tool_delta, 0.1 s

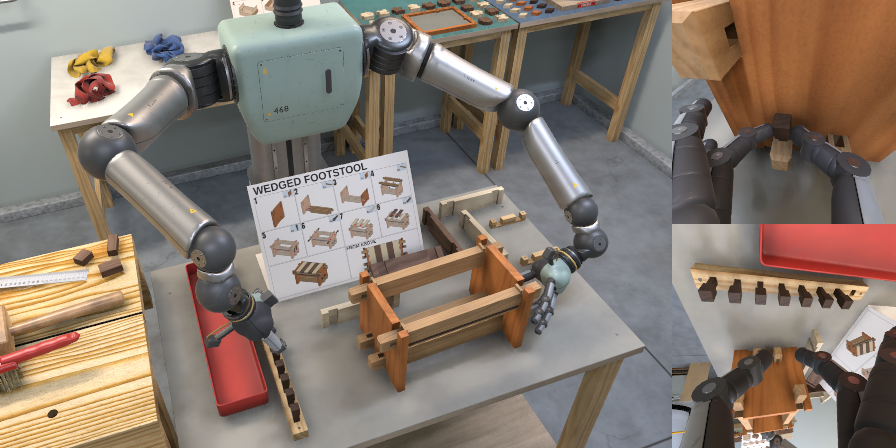R -151 960 783, 30 90 30, -53 -10 84, 22, tips 0 -21 145, 23 99 132, 0 19 146, -23 103 129. L 383 1077 963, -80 37 -46, -47 8 88, 15, tips 0 15 144, 23 -78 146, 0 -17 147, -23 -78 145. Base. Camera 1995, -2 65 76, 100 3 0

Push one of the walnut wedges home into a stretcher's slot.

R500500500500500500501t500500500i500505495m500500500r500500500 L497499493500500500505t500503499i500500500m500497499r500500500 B500500500
